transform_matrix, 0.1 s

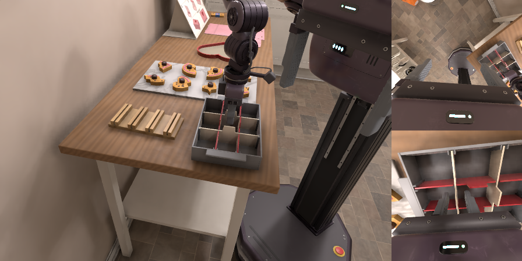R 337 -175 45, 0 0 -100, 67 74 0, 35. L 489 152 331, 0 0 -100, 0 -100 0, 110. Base. Camera 777 297 493, -44 -65 -63, -85 53 4
right matrix: -0.745 0.667 -0.002 0.337 0.667 0.745 0.001 -0.175 0.002 0.000 -1.000 0.045; gripper: 0.035
left matrix: 1.000 0.000 -0.002 0.489 0.000 -1.000 0.001 0.152 -0.002 -0.001 -1.000 0.331; gripper: 0.110
base: 0.000 0.000 0.000

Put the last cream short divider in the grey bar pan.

right matrix: -0.745 0.667 -0.001 0.337 0.667 0.745 0.001 -0.175 0.001 0.000 -1.000 0.061
left matrix: 1.000 0.000 -0.001 0.489 0.000 -1.000 0.000 0.152 -0.001 0.000 -1.000 0.330
